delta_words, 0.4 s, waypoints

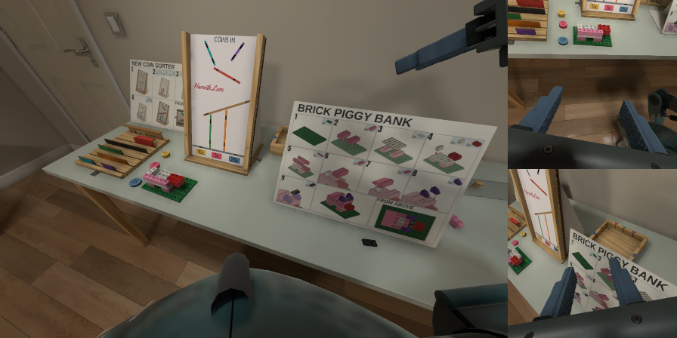R 251 58 304, -37 60 71, 89 -1 46, 42. L -487 217 74, 44 64 63, 82 1 -57, 73. Base. Head -5 43. Camera 440, 0 68 73, 100 0 0

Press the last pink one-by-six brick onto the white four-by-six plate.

R right 153 down 21 near 21 cw 8 tipright 1 L right 0 B500500500
